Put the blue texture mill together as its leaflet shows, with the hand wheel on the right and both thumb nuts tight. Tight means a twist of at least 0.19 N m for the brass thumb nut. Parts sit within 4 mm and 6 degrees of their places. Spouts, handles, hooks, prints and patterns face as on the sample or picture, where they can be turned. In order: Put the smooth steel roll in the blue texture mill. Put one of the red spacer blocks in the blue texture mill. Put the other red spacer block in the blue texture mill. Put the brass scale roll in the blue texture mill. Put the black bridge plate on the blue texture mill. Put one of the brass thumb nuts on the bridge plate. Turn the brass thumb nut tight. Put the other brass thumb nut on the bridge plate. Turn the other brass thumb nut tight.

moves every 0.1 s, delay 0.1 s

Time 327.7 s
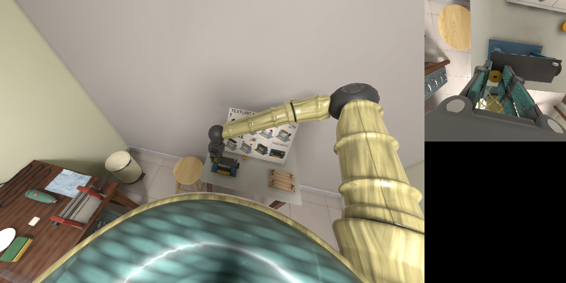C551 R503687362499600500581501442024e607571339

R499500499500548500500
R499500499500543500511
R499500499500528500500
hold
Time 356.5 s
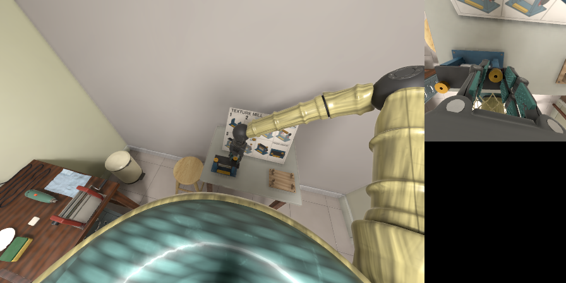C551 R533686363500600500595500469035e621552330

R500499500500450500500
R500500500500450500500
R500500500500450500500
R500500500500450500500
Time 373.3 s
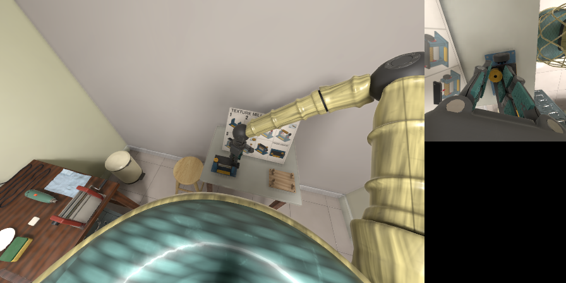C551 R533687363500600501433500426024e616547332

R500500499500532500500e504504499
R500500499500544500492
R500500499500550500500
R500500499500551500500
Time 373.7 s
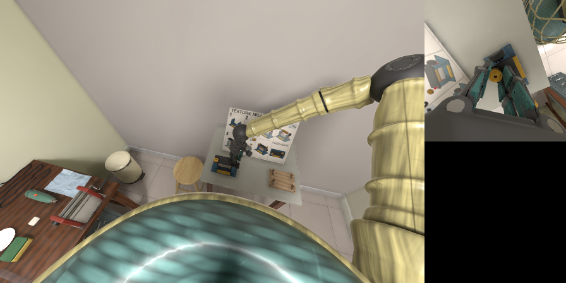C551 R533687363500600501405500469024e616548331

R499500499500551500500
R499500499500551501500
R499500499500551501500
R499500499500551500500
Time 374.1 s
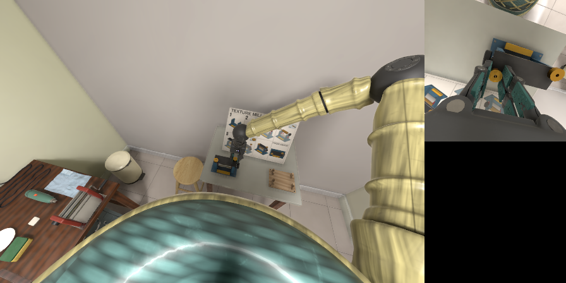C551 R533687363500600501410500543024e617548331

R499500499500551500500e504505499
R499500499500551501500
R499500499500551501500
R498500499500551500500
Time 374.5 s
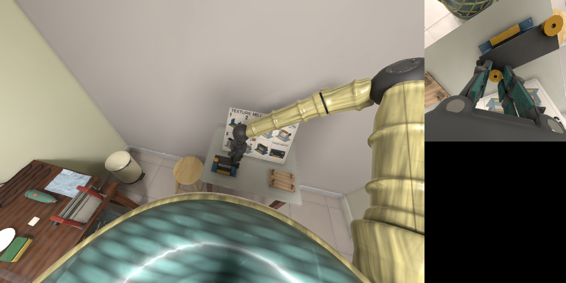C551 R533687363500600500464500593024e618550331

R498500499500551500500
R498500500501551501500
R498500500501550501500
R498500500501550500500e504505499
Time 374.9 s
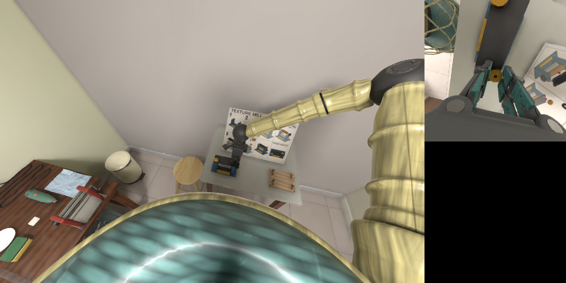C551 R533687363500600500538500592024e618550331

R498500500500551500500
R498500500501551500500
R499500500501551500500
R499500500501551500500
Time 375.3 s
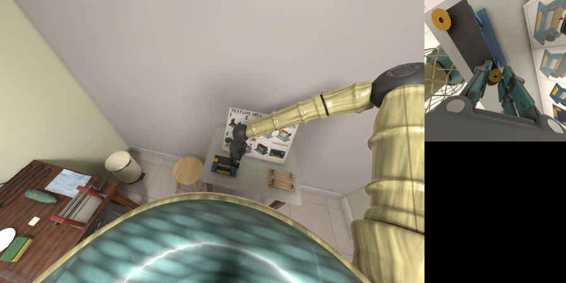C551 R533687363500600500591500541024e620552330

R499501500500550500500
R499501500500550500500
R499501500500550500500
R499501500500550500500e503506499
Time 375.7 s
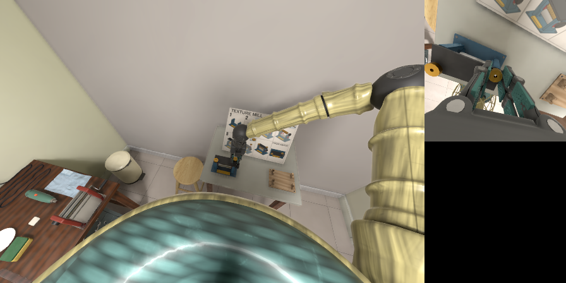C551 R533687363500600500594500467024e621553330

R499501500500551500500
R500501500500551500500
R500501500500547500500
R500501500500542500511e503506499
